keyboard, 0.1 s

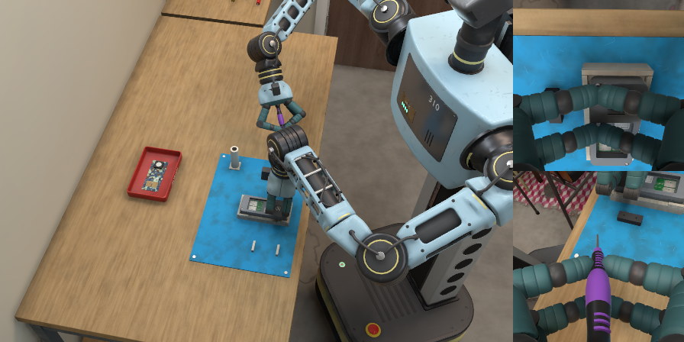R 69 1054 937, 22 66 -71, -97 13 -19, 3, tips 18 -10 107, 19 9 108, -19 5 109, -19 -4 109. L 57 1113 773, -4 100 1, -19 0 -98, 0, tips 19 5 107, 19 -6 107, -19 -5 107, -19 5 107. Base. Camera 1135, 0 79 62, 100 0 0

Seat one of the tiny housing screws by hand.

R> x3 L> r1 w1 thumb 0 2 0 index 0 -1 0 middle 0 -1 0
